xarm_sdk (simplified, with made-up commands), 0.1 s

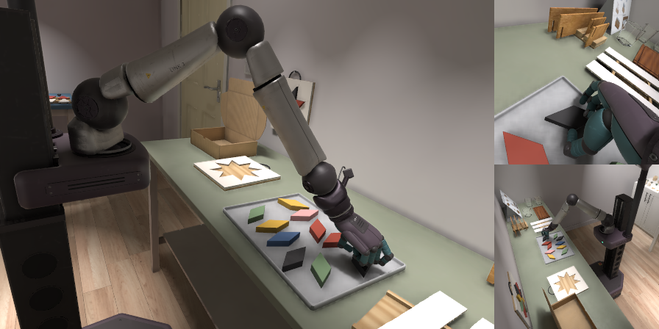R 546 -422 22, 26 8 -96, 30 -95 0, 31, tips 16 15 108, 16 79 109, 6 43 74, -10 40 66, -21 40 60. Base. Camera -48 -748 465, 54 76 -35, 83 -55 8
arm.set_servo_cartesian([546.4, -422.2, 21.9, 179.8, -16.0, 17.5])
arm.set_gripper_position(277)
arm.move_thumb(15.7, 14.9, 107.8)
arm.move_index(15.6, 79.0, 108.5)
arm.move_middle(5.9, 43.3, 74.4)
arm.move_ring(-9.7, 40.3, 66.2)
arm.move_little(-21.4, 39.6, 59.6)
base.move(0.0, 0.0, 0.0)

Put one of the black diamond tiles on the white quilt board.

arm.set_servo_cartesian([547.2, -423.2, 12.1, 179.7, -16.0, 17.5])
arm.set_gripper_position(275)
arm.move_thumb(15.8, 15.0, 107.9)
arm.move_index(15.7, 79.3, 108.6)
arm.move_middle(6.0, 43.3, 74.5)
arm.move_ring(-9.7, 40.2, 66.3)
arm.move_little(-21.0, 39.1, 59.9)
